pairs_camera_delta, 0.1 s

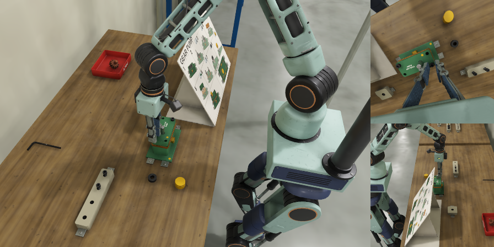R -99 33 960, -4 69 72, -33 67 -67, 20. Base. Camera 822, 3 -69 -72

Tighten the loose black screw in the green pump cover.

rotation rx=+0.0 ry=-0.1 rz=-0.1 grip=-20 | base forward=+0 left=+0 turn_left=+0.0
